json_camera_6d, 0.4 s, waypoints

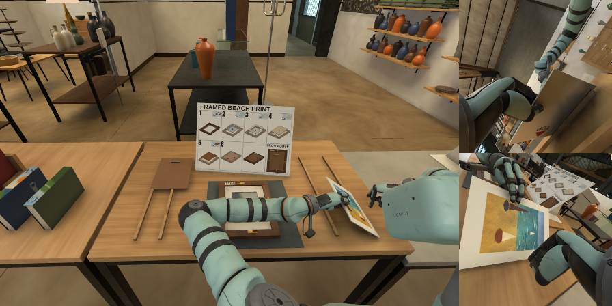R 511 188 752, -22 84 50, -69 -49 53, 0, tips 18 37 68, 14 44 106, 5 37 62. L 378 171 706, 76 29 59, -60 66 45, 0, tips 14 -38 101, 17 -47 104, 3 -48 104. Base. Camera 632, 1 -81 -59
{"right": {"position": [0.511, 0.188, 0.752], "rotation": [-0.689, 0.234, -0.686, -0.692, -0.493, 0.527], "gripper": 0.000, "thumb": [0.018, 0.037, 0.068], "index": [0.014, 0.044, 0.106], "middle": [0.005, 0.037, 0.062]}, "left": {"position": [0.378, 0.171, 0.706], "rotation": [0.255, 0.697, -0.670, -0.602, 0.657, 0.454], "gripper": 0.000, "thumb": [0.014, -0.038, 0.101], "index": [0.017, -0.047, 0.104], "middle": [0.003, -0.048, 0.104]}, "base": [0.000, 0.000, 0.000]}

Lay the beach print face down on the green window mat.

{"right": {"position": [0.535, 0.150, 0.725], "rotation": [-0.688, 0.234, -0.687, -0.693, -0.492, 0.527], "gripper": 0.000, "thumb": [0.018, 0.037, 0.068], "index": [0.015, 0.041, 0.105], "middle": [0.005, 0.037, 0.062]}, "left": {"position": [0.378, 0.145, 0.686], "rotation": [0.256, 0.697, -0.670, -0.604, 0.657, 0.452], "gripper": 0.000, "thumb": [0.017, -0.062, 0.087], "index": [0.017, -0.029, 0.095], "middle": [0.004, -0.039, 0.100]}, "base": [0.000, 0.000, 0.000]}
